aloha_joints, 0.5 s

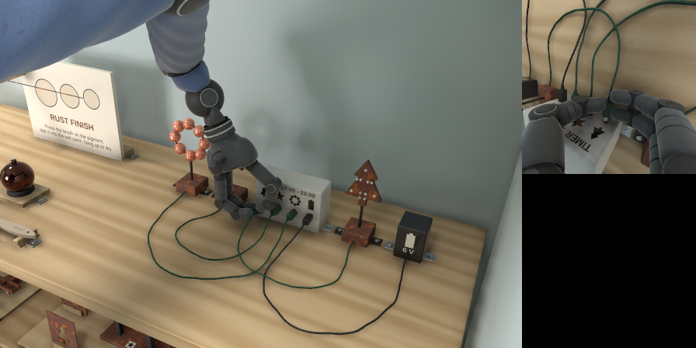R joints 102 -9 -129 72 -76 7 46, 868 73 36, 21 -40 -89, -50 74 -45, 6, tips 0 -16 158, 15 10 158, -15 13 160. Torso joints 695. Base. Camera 349 -681 646, 50 71 -49, 82 -57 1
[1.785, -0.166, -2.251, 1.261, -1.321, 0.121, 0.798, 0.04, 0.000, -0.016, 0.158, 0.015, 0.010, 0.158, -0.015, 0.013, 0.160, 0.695, 0.000, 0.000, 0.000]

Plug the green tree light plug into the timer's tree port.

[1.777, -0.184, -2.258, 1.213, -1.319, 0.130, 0.764, 0.00, 0.000, -0.002, 0.149, 0.015, 0.001, 0.153, -0.015, -0.001, 0.153, 0.695, 0.000, 0.000, 0.000]
